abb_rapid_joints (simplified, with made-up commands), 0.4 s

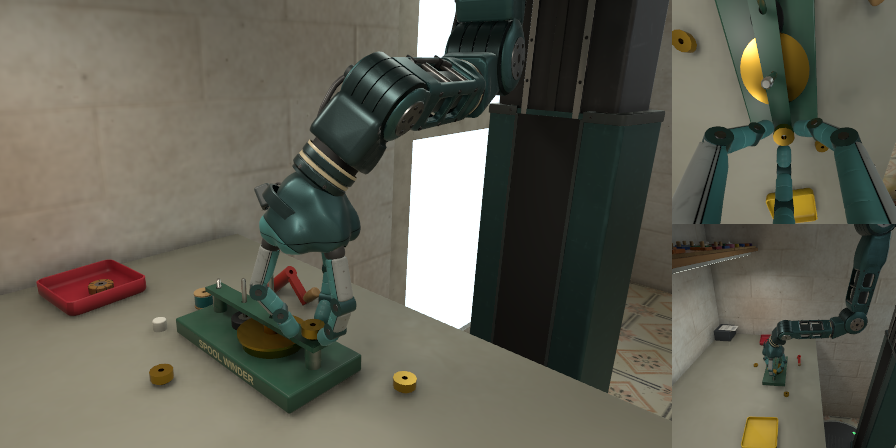R joints -22 -4 94 -31 -65 -125, 394 71 77, -1 0 -100, -90 43 1, 28, tips 0 -23 152, 19 11 152, -19 11 152. Torso joints 834. Base. Camera 628 484 340, -51 -80 -31, -84 54 0
MoveAbsJ [-22.0,-4.1,93.8,-31.4,-64.6,-125.2], v10, fine, tool0;
g_MoveTo 28.1;
Set_thumb [0.0,-22.9,152.0];
Set_index [19.2,11.1,152.3];
Set_middle [-19.0,11.0,152.4];
Set_torso [833.6];
Set_base [0.0,0.0,0.0];

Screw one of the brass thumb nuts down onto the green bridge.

MoveAbsJ [-14.9,-7.4,96.8,-8.2,-50.0,-167.3], v300, fine, tool0;
g_MoveTo 20.7;
Set_thumb [0.0,-18.7,152.0];
Set_index [16.4,9.3,152.4];
Set_middle [-15.3,9.1,152.3];
